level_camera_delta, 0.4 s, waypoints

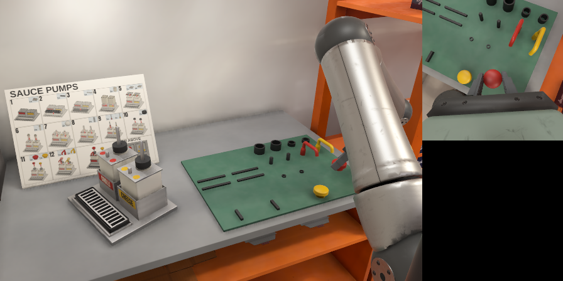R 372 576 908, -39 87 31, 62 0 79, 40. Camera 1458, 0 48 88, 100 1 0

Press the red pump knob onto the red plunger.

R413422497500493500489
